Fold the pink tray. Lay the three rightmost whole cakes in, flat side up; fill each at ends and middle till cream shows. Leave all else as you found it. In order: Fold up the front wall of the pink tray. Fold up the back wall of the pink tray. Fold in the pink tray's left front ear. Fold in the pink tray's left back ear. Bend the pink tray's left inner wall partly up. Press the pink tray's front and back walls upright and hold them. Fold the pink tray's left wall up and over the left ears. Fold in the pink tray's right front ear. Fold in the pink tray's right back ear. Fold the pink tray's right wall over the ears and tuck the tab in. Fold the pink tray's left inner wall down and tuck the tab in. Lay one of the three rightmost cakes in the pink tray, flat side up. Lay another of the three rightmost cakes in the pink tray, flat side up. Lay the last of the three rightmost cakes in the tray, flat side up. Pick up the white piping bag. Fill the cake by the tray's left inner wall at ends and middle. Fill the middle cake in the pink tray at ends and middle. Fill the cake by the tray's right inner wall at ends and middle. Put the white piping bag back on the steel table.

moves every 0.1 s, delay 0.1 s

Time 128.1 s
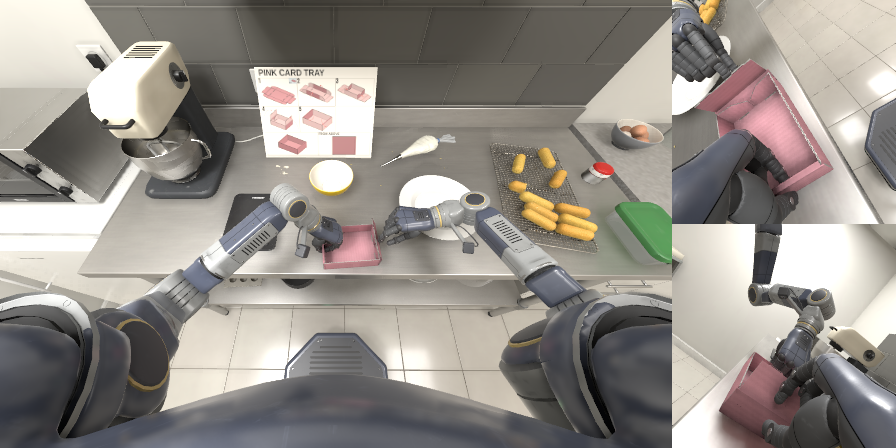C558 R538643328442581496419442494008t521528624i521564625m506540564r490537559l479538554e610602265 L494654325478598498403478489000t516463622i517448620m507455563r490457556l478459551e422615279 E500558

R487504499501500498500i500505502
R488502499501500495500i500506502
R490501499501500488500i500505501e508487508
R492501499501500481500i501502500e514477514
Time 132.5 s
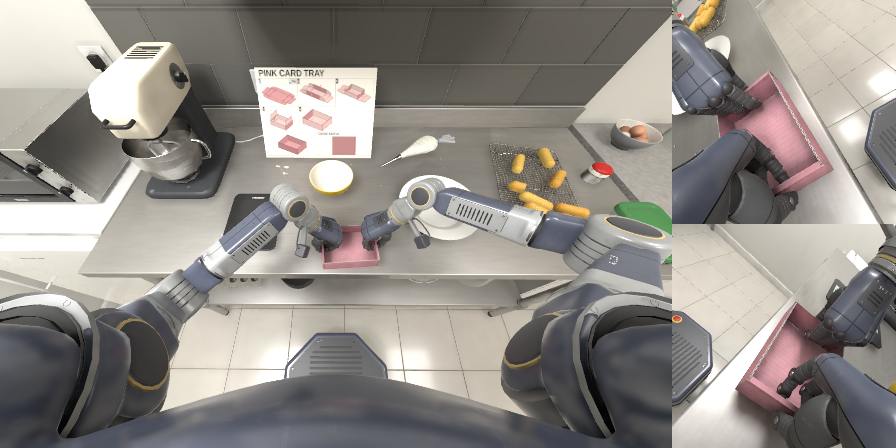C558 R533653328512599501401512494000t518542622i523557622m507545563r490542556l478541551e611578290 L494654325478597498403478489000t516463622i517449620m507455563r490457556l478459551e422615279 E500558

R498510501501500494500e493497510
hold
Ri503485493
hold
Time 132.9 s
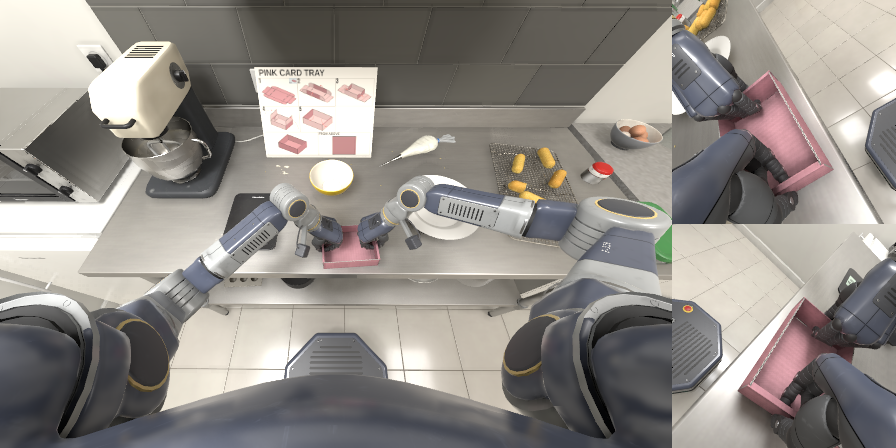C558 R532653328522597502403522493000t515539622i517553620m507545563r490543556l478541551e609574295 L494653325478598498403478488000t516463622i517448620m507455563r490457556l478459551e422615280 E500558

Rt504511495i500502501m499496501r500496502l501498503
Rt512480501i499507500
Rt512478501m499496501l502498503
Rt512476500i499507499m499496502r500498501l502498501
Rt501488500i499507500m498497503l501499501
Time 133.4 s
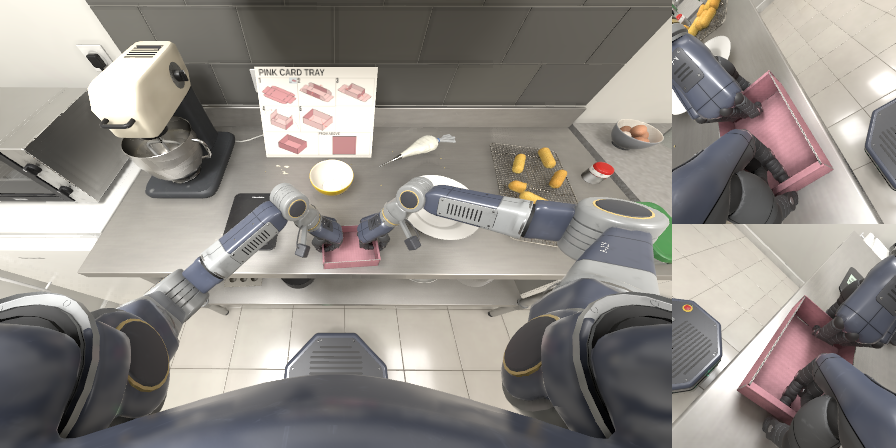C558 R532654328522597502403522493007t525525623i517554618m506542561r490539558l479539553e608575294 L494653325478598498403478489000t516463622i517448620m507455563r490457556l478459551e422615279 E500558

Rt496500500i499509501m498498505
Rt493505500i498512503m499499507
Rt496506501i498513504m500500508
Ri498514503m502501508
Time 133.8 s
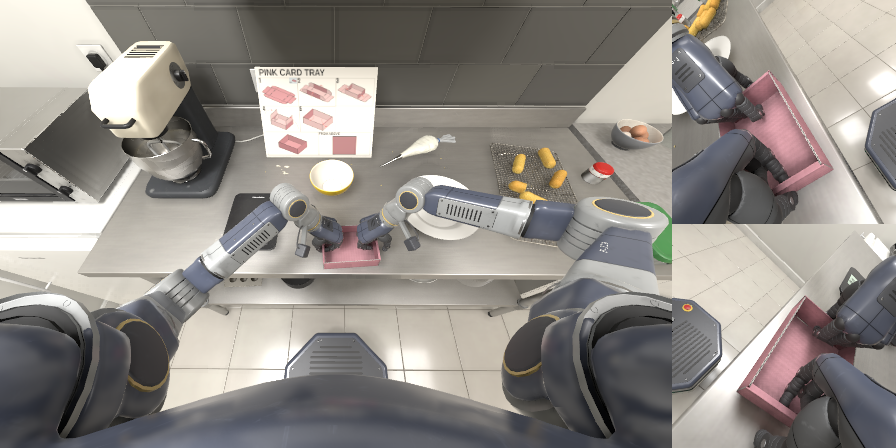C558 R532654328522597502403523493017t524517623i517560617m504539562r490538559l479538554e608575295 L494653325478598498403478489000t516463622i517448620m507455563r490457556l478459551e422615279 E500558

Rt499502500i498514503m502502507
Ri498514503m503503506
Ri498514503m501503504
Rm500502502
